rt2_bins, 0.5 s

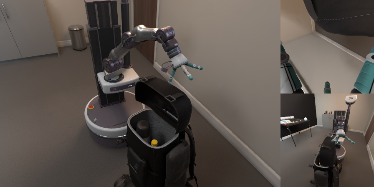R 586 208 813, 62 24 -74, -76 42 -50, 119, tips 0 -100 101, 87 50 100, -87 50 100. Camera 1091 -252 1239, -72 32 -61, 40 92 1

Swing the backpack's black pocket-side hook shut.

0 150 49 114 112 116 112 0 128 128 128 128 128 128 128 128 128
